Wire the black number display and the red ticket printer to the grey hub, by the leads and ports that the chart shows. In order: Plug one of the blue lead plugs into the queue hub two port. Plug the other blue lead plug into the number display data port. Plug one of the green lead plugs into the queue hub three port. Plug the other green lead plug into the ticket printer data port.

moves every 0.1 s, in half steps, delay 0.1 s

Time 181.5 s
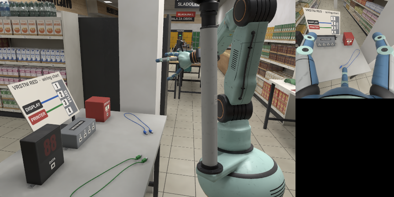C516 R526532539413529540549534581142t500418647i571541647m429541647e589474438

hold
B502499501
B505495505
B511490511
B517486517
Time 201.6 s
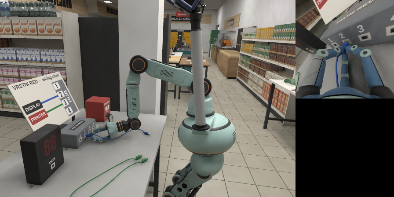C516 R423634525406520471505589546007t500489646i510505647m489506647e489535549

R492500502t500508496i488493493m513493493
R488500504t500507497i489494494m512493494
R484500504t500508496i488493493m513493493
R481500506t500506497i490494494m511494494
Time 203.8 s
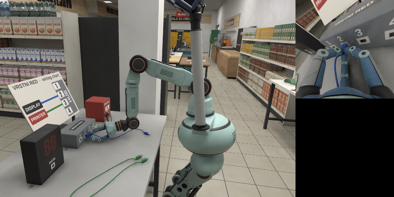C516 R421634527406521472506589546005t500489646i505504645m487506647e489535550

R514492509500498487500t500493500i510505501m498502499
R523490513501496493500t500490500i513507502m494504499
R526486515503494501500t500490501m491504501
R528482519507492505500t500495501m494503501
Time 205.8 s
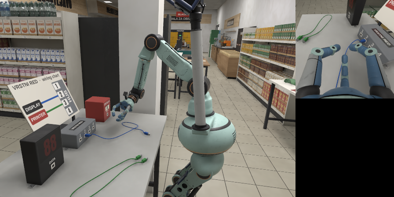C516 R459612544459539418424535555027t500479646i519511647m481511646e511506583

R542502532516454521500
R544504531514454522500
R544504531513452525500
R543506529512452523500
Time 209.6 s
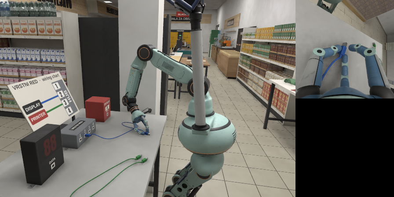C516 R500640554547561436449460424023t500481646i517510647m483510646e500522584

R500502500i496497500m504498500
R500502500t500499500i495498500m499500500
Rt500501500i497499500m501499500
Rt500505498i495497497m506495497
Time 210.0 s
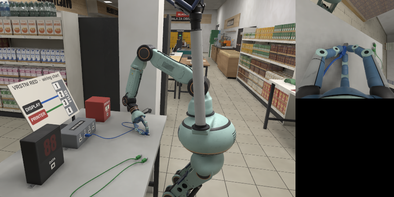C516 R500641554547561436449460424014t500486647i512507647m486509647e500522584

Rt500510496i490494494m512492494
Rt500510495i490494493m513491492
Rt500506497i498499498m507494496
R500498500t500507496i496498497m509492494
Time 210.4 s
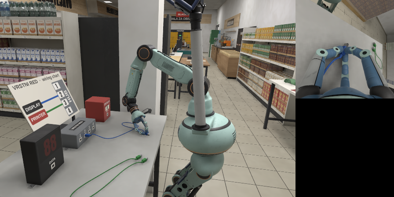C516 R500641554547561436449460424007t500487646i506504644m488509646e500522584

R500488500500502500500i497498498
R500476500500506500500
R500458500502512495500m508492495
R498444496501518490500
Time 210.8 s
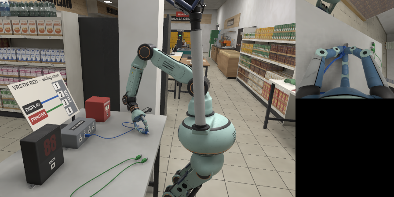C516 R500638554546561435447460425007t500487646i506503643m488509646e501520584

R491436484501528486500
R483436468503540480500
R471446447503546476500t500508496m508490494
R461458432500548475500t500509495i496498498m509489493
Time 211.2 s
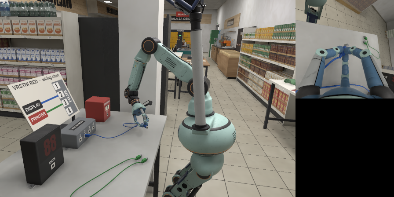C516 R498627551539559429432466435006t500487646i505503643m489509646e507510582

R455472422500550475500t500511495i495497497m511488492
R454480420497550474500
R454484420496552475500m511488492
R454488420494550476500
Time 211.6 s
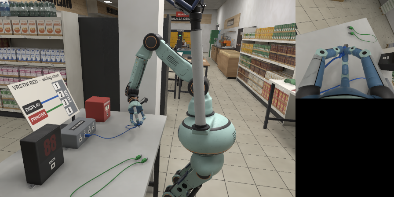C516 R488618533519553417407484468005t500487646i505503642m489508646e509505576

R454490418493550474500
R454494418491550475500
R454494416489550476500
R454496416488550477500t500511494i496498498m511487492
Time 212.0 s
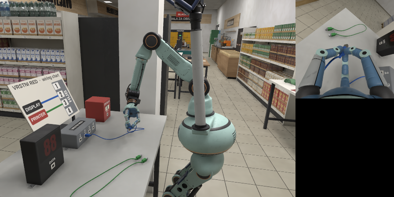C516 R479615518500548412400500500005t500487646i505503642m489508646e508504568

R454498416487548475500
R454498418485548476500
R454498418484548479500
R453498417482548480500
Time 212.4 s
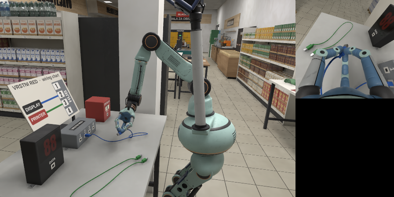C516 R467614497474541413410523537005t500488646i504503643m488508646e506505557

R452500415481548481500i497498498m511486492
R452502415479546482500
R450504416479546482500
R448504417477546483500
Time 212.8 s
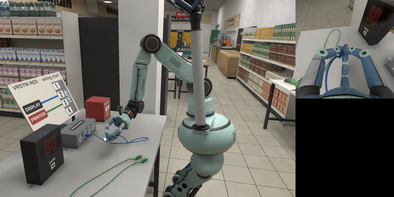C516 R457613481453535419429540558005t500488646i504503643m488508646e505508541

R449506418476546486500
R446508420475544488500
R442512422475544488500t500512494i498499499m511485491
R438518427474544489500
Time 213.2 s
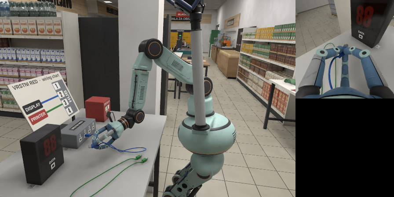C516 R443613462431528434459561568005t500487646i504502642m488508646e506514523

R436530444473544492500
R431544460471544493500
R433552482473540496500
R438554499476536497500
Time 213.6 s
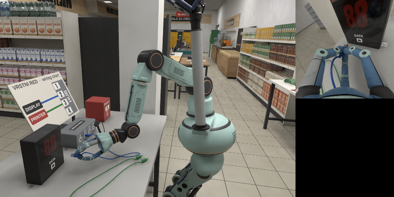C516 R430618451416523451483576563005t500487646i505503643m488508646e505527508

R445550507480530497500t500511495i493496496m514491492
R449542507484524500500
R460530506489516501500
R473520505494510501500
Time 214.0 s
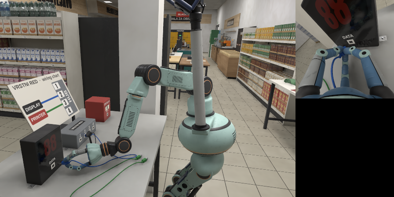C516 R415629451406517470500587550005t500488646i504502643m489509646e503543502

R486512503
hold
hold
hold
